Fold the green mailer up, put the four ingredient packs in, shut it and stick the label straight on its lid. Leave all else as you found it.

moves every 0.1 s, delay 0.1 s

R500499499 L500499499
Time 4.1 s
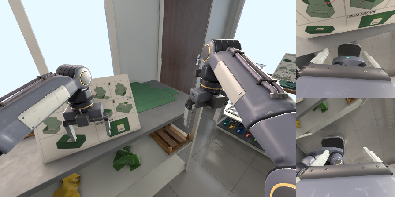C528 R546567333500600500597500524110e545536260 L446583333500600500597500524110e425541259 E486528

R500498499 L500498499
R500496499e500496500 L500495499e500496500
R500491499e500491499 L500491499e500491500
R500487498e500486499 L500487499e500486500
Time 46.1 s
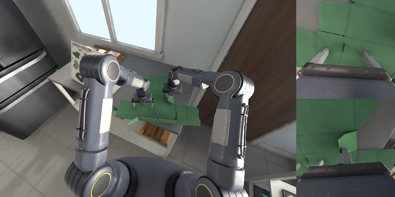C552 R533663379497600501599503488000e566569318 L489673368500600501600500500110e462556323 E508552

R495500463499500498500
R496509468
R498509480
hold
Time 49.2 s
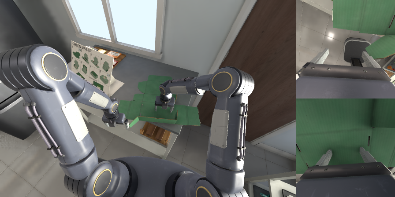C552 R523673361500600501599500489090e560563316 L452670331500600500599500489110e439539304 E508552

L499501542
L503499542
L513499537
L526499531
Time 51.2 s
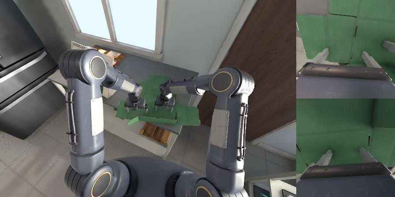C552 R523673361500600500599500489090e560563315 L478670361500600500599500489110e453551319 E508552

L471495530
L466497527
L468499527
L475500531
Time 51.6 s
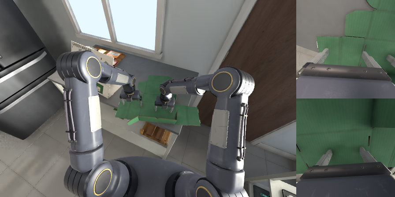C552 R523673361500600500599500489090e560563315 L468668372500600500599500489110e448553322 E508552

L482501535
L487502538
L489502535
L493501522
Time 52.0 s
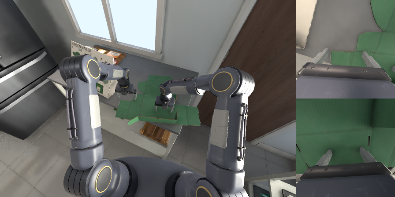C552 R523673361500600500599500489090e560563315 L459669387500600500599500489110e444561328 E508552

hold
L500499500
hold
L500500500500500500460
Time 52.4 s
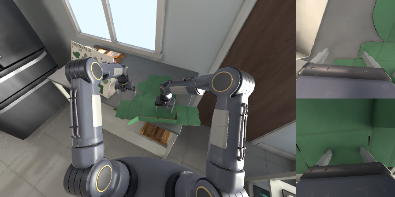C552 R523673361500600500599500489090e560563315 L458669392500600500599500489110e444565331 E508552

L500501500500500500460
L500502500500500500460
L501503501
L501503501501500500460
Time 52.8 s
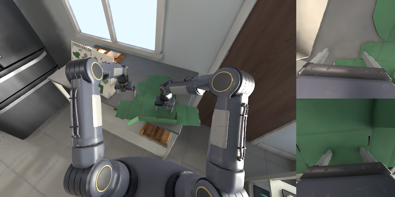C552 R523673361500600500599500489090e560563315 L457670393500600500599500489099e444565331 E508552

L500503500501500500473
L500504500
L500506500
L502507500
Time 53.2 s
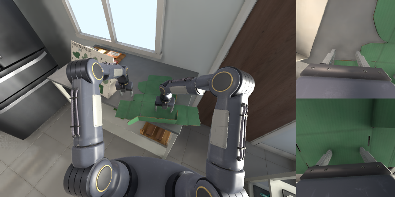C552 R523673361500600500599500489090e560563315 L457672393500600500599500489065e444566332 E508552

L503505499
L505502499
L505499499
L505498499
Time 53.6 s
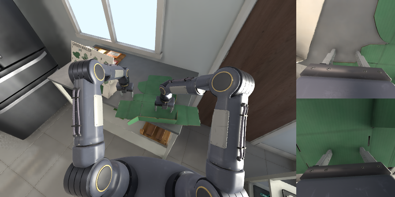C552 R523673361500600500599500489090e560563315 L459674393500600501599500489065e445567332 E508552

L504497499
L503495499
L504493499499500495500
L505491498499500490500
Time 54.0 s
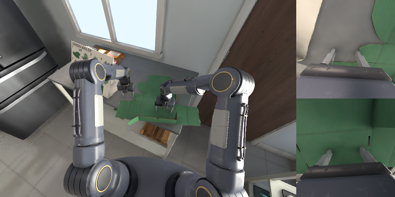C552 R523673361500600500599500489090e560563315 L460672393500600500599500489064e444566332 E508552

L508489498498500486500
L511488497498501484500
L515489497498501482500
L519491496498500483500
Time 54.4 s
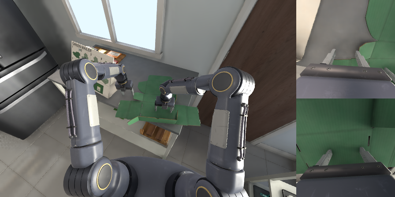C552 R523673361500600500599500489090e561563315 L461669393517599498598483489064e437566331 E508552

L526491496498500487500
L532491495499501493500
L538495494500501499500
R500509499 L539501494500501503500
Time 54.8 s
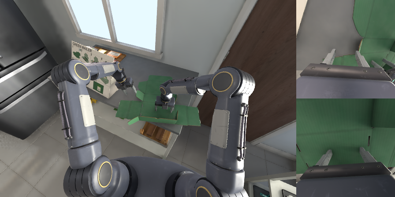C552 R524673361500600500599500488090e561563316 L469663393534594497593466490063e433567330 E508552

L537507495500500508500
L530503496501500511500
L528508495502500513500
L523513497502500514500
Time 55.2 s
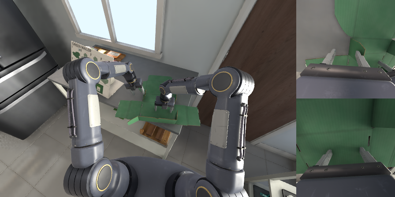C552 R523673361500600500599500489090e560563315 L484665390523597497597476489064e447565331 E508552

L517517497502500513500
L511516498502500511500
L505510499501500507500
L502503500
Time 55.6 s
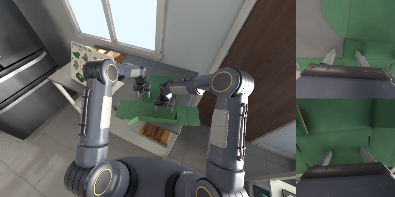C552 R523673361500600500599500488090e560563315 L490671389507600500599493489065e458567332 E508552

hold
L499497500
L498481500499500502500
L497464501498500504500
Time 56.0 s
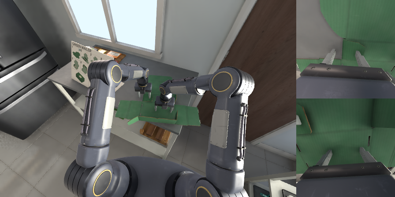C552 R523673361500600500599500488090e560563315 L491671390505600500599495489065e460567332 E508552

L496456503494500505500
L495463505489500504500
L495486505489500503500
L497509504492500501500
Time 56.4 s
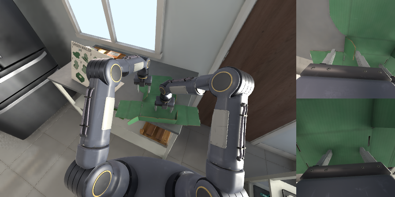C552 R523673361500600500599500488090e560563316 L489656391499600492599500489065e461565331 E508552

L498522503493500501500
L499522504494500501500
L499514502
L500505500
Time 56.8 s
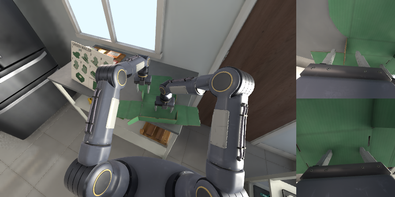C552 R523673361500600500599500488090e560563315 L488662393497598480599501489065e464577337 E508552

hold
hold
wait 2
L499500500
L499501501
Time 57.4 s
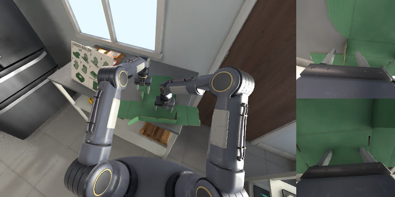C552 R523673361500600500599500488090e560563315 L488663393497598480599501489065e464577337 E508552

hold
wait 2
L500499500500500500460
L500499500500500500460
L500500499500500500460
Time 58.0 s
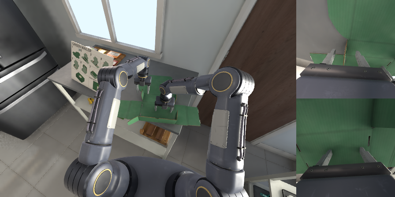C552 R523673361500600500599500488090e560563315 L488663393497598480599501489065e464577337 E508552

hold
L500499499500500500460
L500499500500500500460
L500499500500500500472
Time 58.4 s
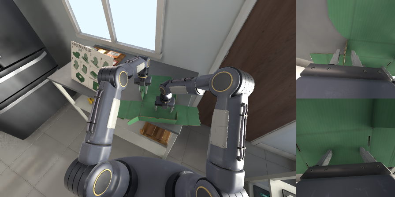C552 R523673361500600500599500488090e560563315 L488663393497598480599501489028e464577337 E508552

hold
hold
L498500500500500500500
hold
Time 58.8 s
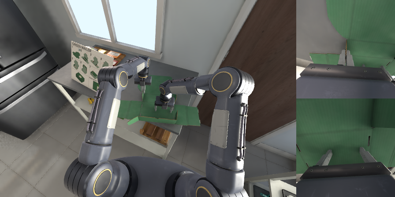C552 R523673361500600500599500489090e560563315 L488663393498598480599500489002e464577337 E508552

hold
R501511499 L498496496508500500505
R501513499 L498493492515500499500
L498491489518500498500
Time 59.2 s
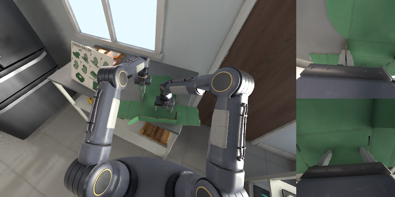C552 R523673361500600500599500489090e560563315 L488663393499599483599500489002e463574335 E508552

L498492487517500498500
L498493486516500498500
R501513499 L498493484517500498500
L498495483516501498500
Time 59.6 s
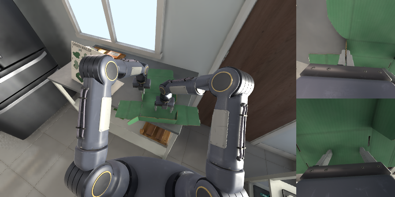C552 R523673361500600500599500489090e560563316 L488660390502599512599499489002e459557325 E508552

L498496481514501499500
L497499477508500499500
L497502473
L497506472
